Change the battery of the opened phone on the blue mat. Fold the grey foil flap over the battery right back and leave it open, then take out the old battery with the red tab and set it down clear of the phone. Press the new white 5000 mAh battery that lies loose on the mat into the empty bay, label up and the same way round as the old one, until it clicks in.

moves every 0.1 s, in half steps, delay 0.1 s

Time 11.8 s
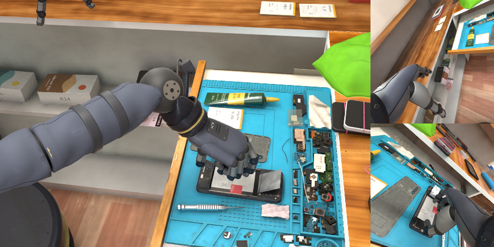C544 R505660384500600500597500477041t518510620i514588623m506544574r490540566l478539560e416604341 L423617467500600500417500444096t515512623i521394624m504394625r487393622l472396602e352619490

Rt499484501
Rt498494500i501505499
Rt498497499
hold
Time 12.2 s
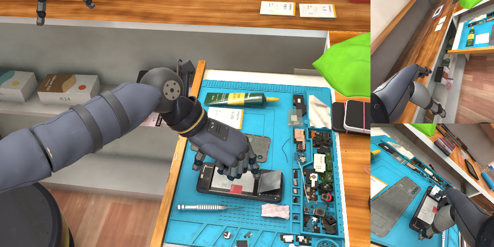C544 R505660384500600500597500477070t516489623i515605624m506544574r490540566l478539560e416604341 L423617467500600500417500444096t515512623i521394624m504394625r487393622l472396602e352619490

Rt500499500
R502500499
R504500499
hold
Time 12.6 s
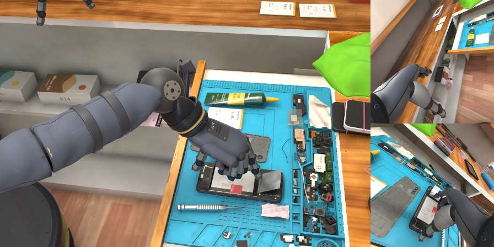C544 R506660384500600500597500477072t515488623i516606624m506544574r490540566l478539560e416604341 L423617467500600500417500444096t515512623i521394624m504394625r487393622l472396602e352619490

hold
R500500500t500503501i500498500
Rt500504502i500498501
R500502500t500513503i500490503m500500498r500500498l500500498
Rt499503501i499497501m501500500r500500499l501500500
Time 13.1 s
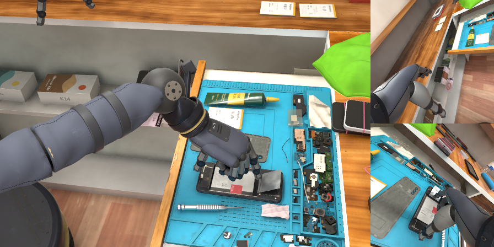C544 R506660384500600500597500477069t516490624i516604624m506544574r490540566l478539560e416604341 L423617467500600500417500444096t515512623i521394624m504394625r487393622l472396602e352619490

R500504500m500500501
R500504500m500500501r500500501l500500501
R500504500
R500504500
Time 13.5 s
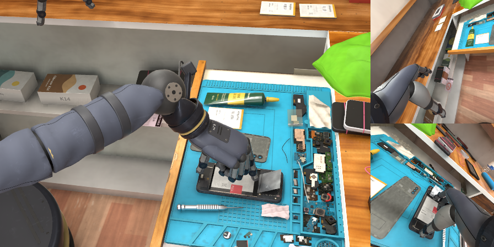C544 R506660384500600500597500477062t515494625i515599626m506544574r490540566l479539560e416605341 L423617467500600500417500444096t515512623i521394624m504394625r487393622l472396602e352619490

R500506500
R498508501
R498508501
R500506500
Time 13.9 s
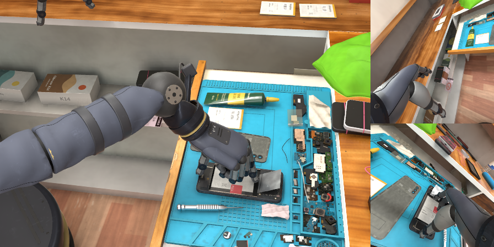C544 R506662384500600500597500477063t515493625i515599626m506544574r490540566l478539560e416605342 L423617467500600500417500444096t515512623i521394624m504394625r487393622l472396602e352619490

R500506500
R498508501t501500500i501503499
R498508501t501502501i501502500
Rt501506502i501497501m500500498r500500498l501500498
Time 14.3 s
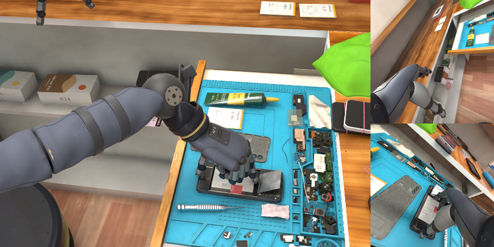C544 R506662384501600500597500477064t515492624i515599626m506544574r490540566l478539560e416605342 L423617467500600500417500444096t515512623i521394624m504394625r487393622l472396602e352619490

Rt500511502i500492502m500500497r500500497
Rt500511502i500490502m500500497l501500497
Rt500511502i500491502m500500497r500500497l501500497
Rt501515502i501487502m500500497r500500497
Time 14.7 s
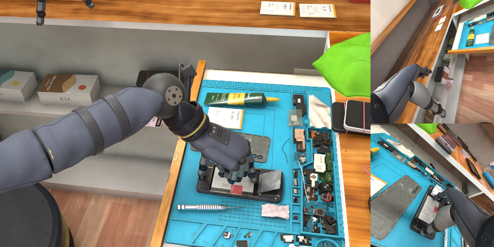C544 R506662384500600500597500477057t514497625i515595627m506544571r490540563l479539557e416605342 L423617467500600500417500444096t515512623i521394624m504394625r487393622l472396602e352619490

R500510500t501519502i501483502m500500497r500500497l500500498
Rt501519501i501485501m500500497r500500497l500500498
Rm500500497l500500498
R497514499m500500497r500501497l500501498
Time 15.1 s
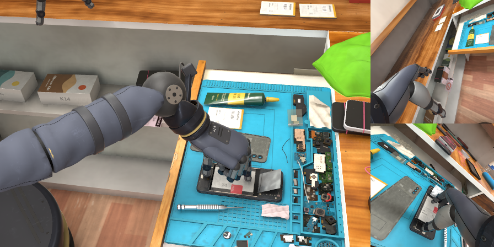C544 R506661384501600501597500477040t514508627i515582629m506544567r491540560l479539554e416605342 L423617467500600500417500444096t515512623i521394624m504394625r487393622l472396602e352619490

Rt501511500i500494500m500500497l500501498
Ri500494499
Rm500501498r499501499l500501499
Rt501508499r499501499l500501499
Rt501497497i500508497m500499511r500499509l500499508
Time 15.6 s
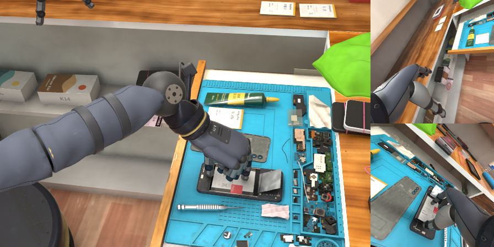C544 R506661384500600501597500478033t514512627i515577628m506544564r490541557l479540552e416605342 L423617467500600500417500444096t515512623i521394624m504394625r487393622l472396602e352619490

Rt501488496i500518496m500499511
Rt501486497i500520496
Rt501486498i500512498
Rt500489499i499501501
